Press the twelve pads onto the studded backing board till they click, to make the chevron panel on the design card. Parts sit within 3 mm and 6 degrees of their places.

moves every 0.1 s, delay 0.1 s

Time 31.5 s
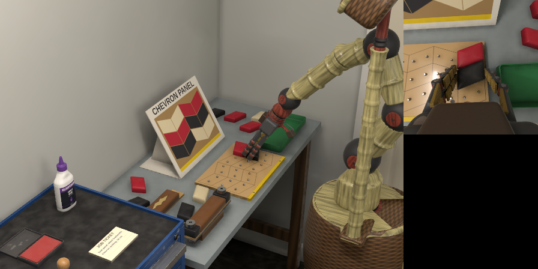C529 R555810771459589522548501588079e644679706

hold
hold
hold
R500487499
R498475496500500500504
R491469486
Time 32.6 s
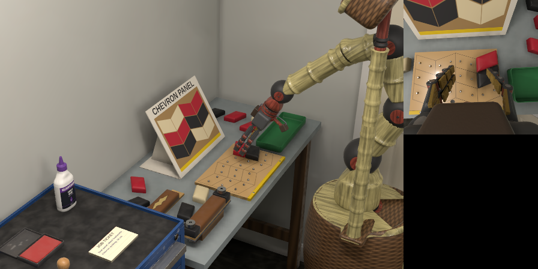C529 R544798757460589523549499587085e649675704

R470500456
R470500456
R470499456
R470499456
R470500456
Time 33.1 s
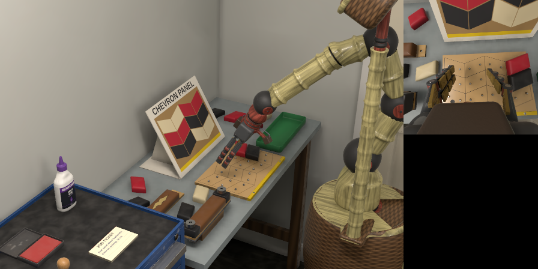C529 R527797735460589524549499587085e641676708

R470500457
R470500457
R471501458
R474504462
R478507469499500501500
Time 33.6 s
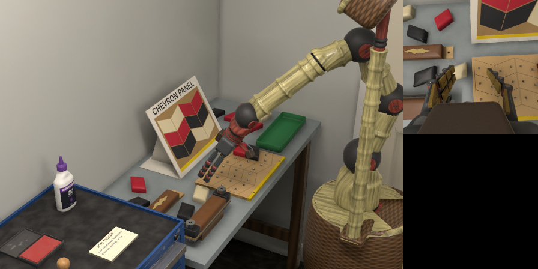C529 R511798713460589524549499587085e626679707

R486509479
R493509489
R499506496
R501502499
hold
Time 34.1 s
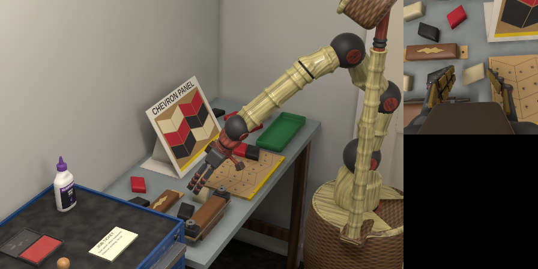C529 R503803703460588524549499587085e617681704

hold
R504507503499499500500
R506516505
R504519505
R500517503500499500500
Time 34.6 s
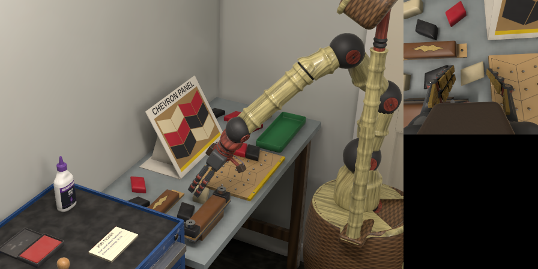C529 R505807704460589522548500587085e615683704

R499512501
R500508501
R501502501
hold
R501498500
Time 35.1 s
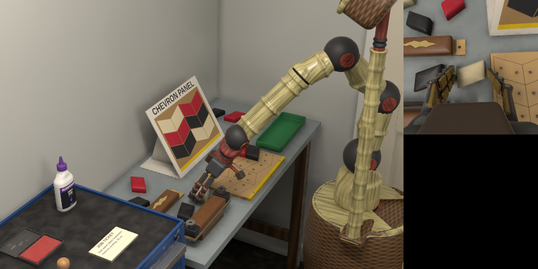C529 R504813705459589522548500588085e613684704

R501498500500500500477
hold
hold
hold
hold
hold
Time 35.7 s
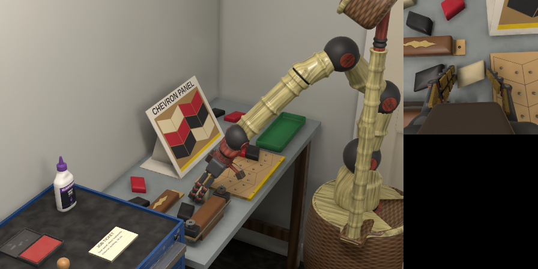C529 R504813705460589522548500588080e613684704

hold
hold
hold
hold
hold
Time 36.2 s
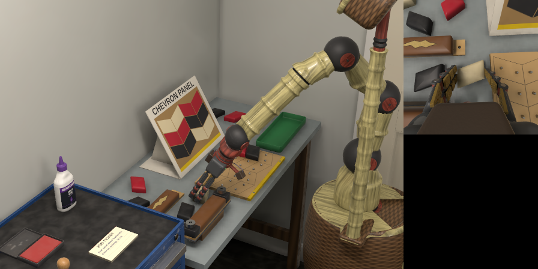C529 R504813705460589522548500588073e613684704

hold
R505488504
R510477509
R516466515
R522463520
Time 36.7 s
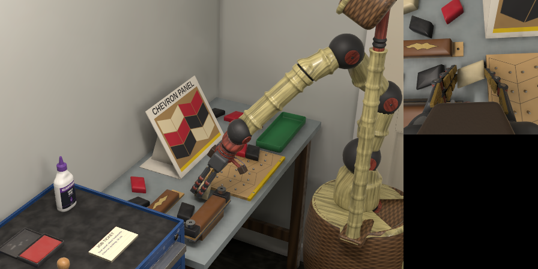C529 R506807707459589522547500588073e617682705

R527466525500501500500
R532473530
R536482534
R538490536
R538496537
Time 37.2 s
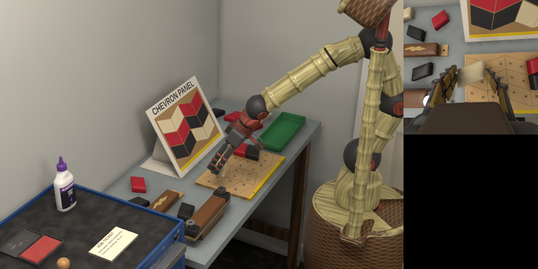C529 R522793722459589521548502588073e638677708

R538498538
R539499538502501500500
R540499538
R540500538
R539501538
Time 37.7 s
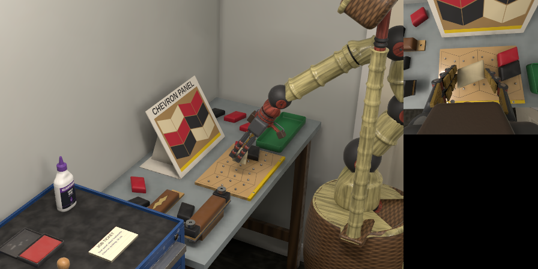C529 R542793741458588522548501588073e657677705

R539505538
R538508537
R535512533
R529514529
R522513522
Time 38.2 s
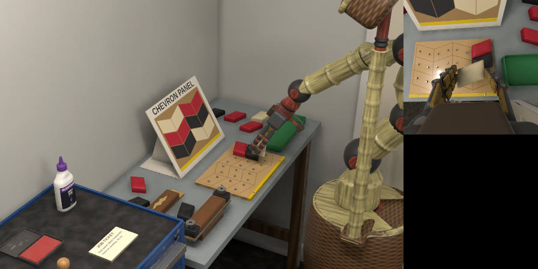C529 R561797758458588521548502588073e662678695

R516511516502501499500
R511507509
R507504505
R504503503
R502503501
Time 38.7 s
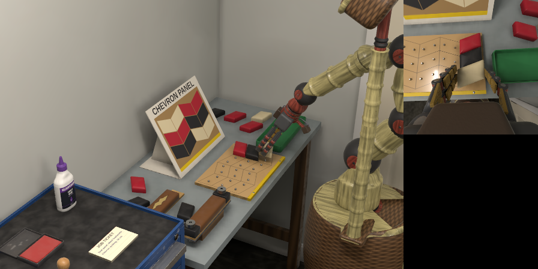C529 R567802764459588523548500588073e659679693

R501502501
R501501500
hold
hold
hold
R501505500499500499500
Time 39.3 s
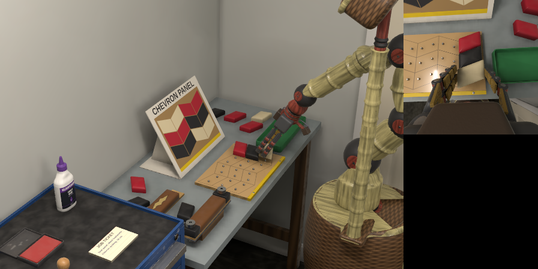C529 R567803764459588523548500587073e658679694

R501512500498499499500
R501514501
R502512501
R503511500500500500500
R502511500
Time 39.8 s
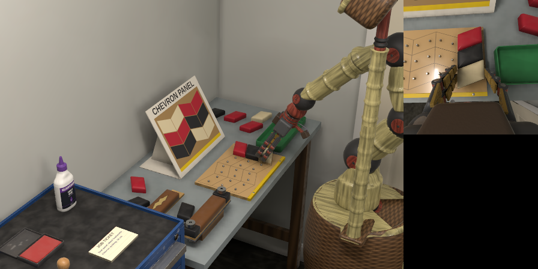C529 R567809764459589521548501588073e654679697

R502514500
R502517500
hold
hold
hold
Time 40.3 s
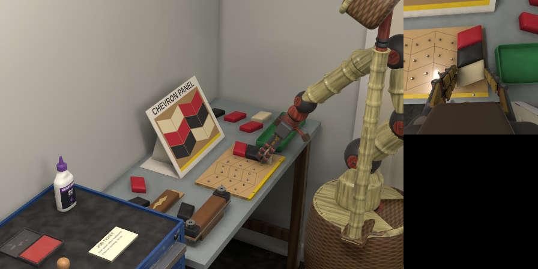C529 R567810764457588522548501588074e654681697

R502507500
R502502500
R502499500
R502497500
R502496500
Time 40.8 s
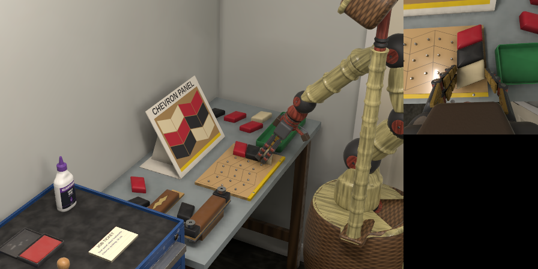C529 R567810764459589521548501588073e654680697

hold
hold
R502497500
R502499500499500499510
R502499500499500499508
hold
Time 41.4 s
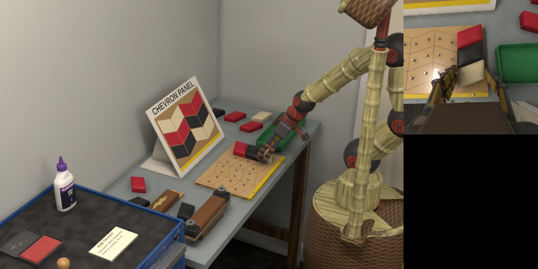C529 R567810764459589521548501588074e654679697

hold
R501499500500500500500
hold
hold
hold
R501488502
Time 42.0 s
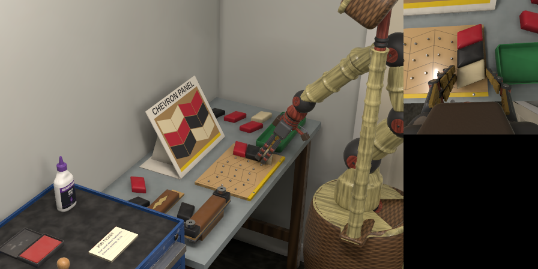C529 R567810764459589521548501588081e654679697

R500477507500500500504
R496472520
R492477534
R488485546500500500500
R487493552501500500500
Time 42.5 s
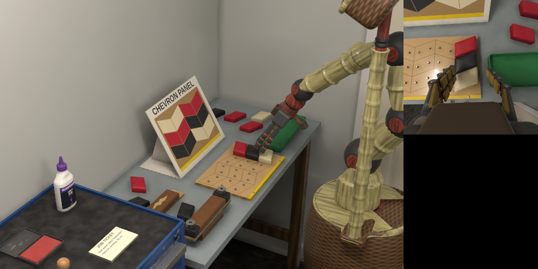C529 R565801771459589521548501588085e652678697

R487496554
R487497554
R487498553502500501500
R487498553
R487498553
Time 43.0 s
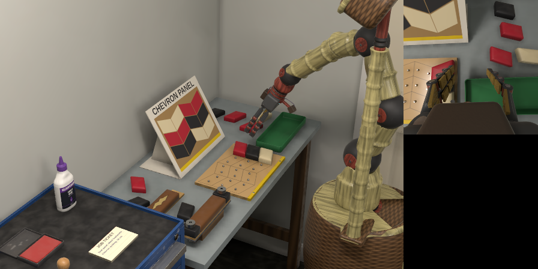C529 R557799799459589520547501588085e636678715

R486498553
R486498553502500501500
R486498553
R486498552
R486499551
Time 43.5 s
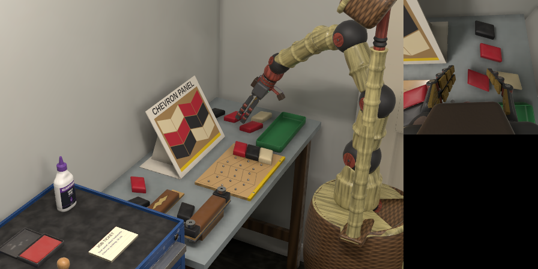C529 R550800828458589521546501589085e625683736

R487503545502500501500
R490505537
R494507524
R496507512
R498505503
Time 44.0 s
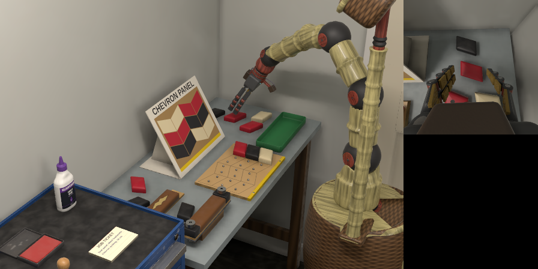C529 R545803850458588521546501589085e617690754

hold
R500500498
R500499499
hold
hold
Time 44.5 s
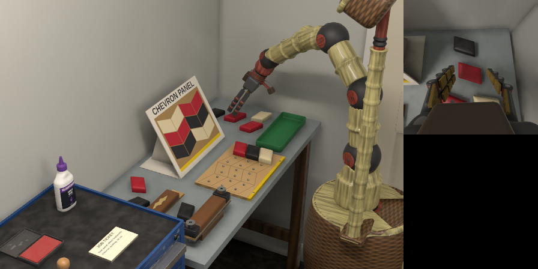C529 R544805851458588522546500589085e617691755

hold
hold
R500498498
R500498497
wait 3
R498504498500500501500
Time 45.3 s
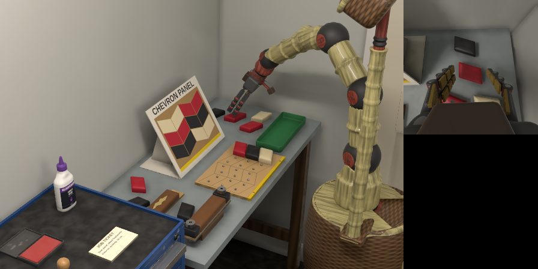C529 R544804850458588522546500589085e617691754

R496510497
R496515497
R496514499
R498512500
R499507500
